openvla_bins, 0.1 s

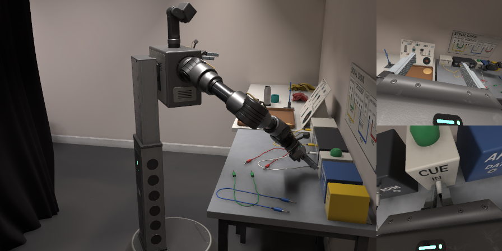R 573 182 1652, 74 67 2, -24 29 -93, 13. L 168 -440 2317, 95 14 -27, -30 35 -89, 110. Base. Camera 1551, -2 -95 -30

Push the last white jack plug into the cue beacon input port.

128 128 128 128 128 128 0 128 128 128 128 128 128 255 128 128 128
